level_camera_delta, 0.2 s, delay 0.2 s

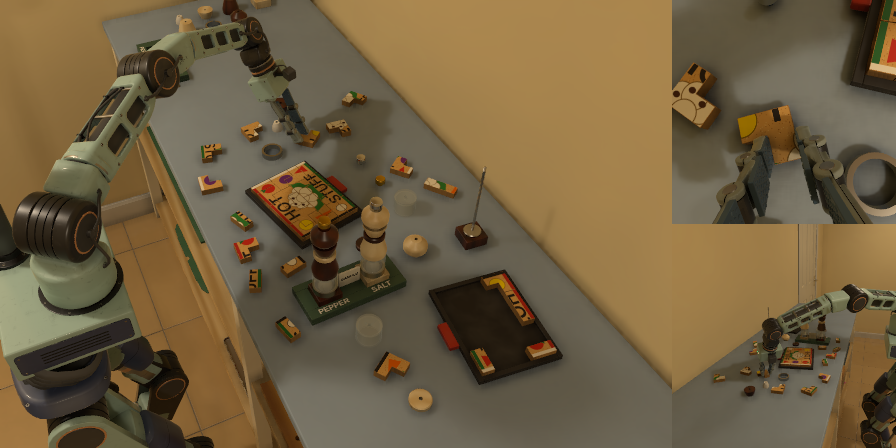R -95 1101 1403, 42 89 -17, -37 0 -93, 25. Base. Camera 1135, 0 72 70, 100 0 0

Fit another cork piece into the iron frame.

R526454467499495501495
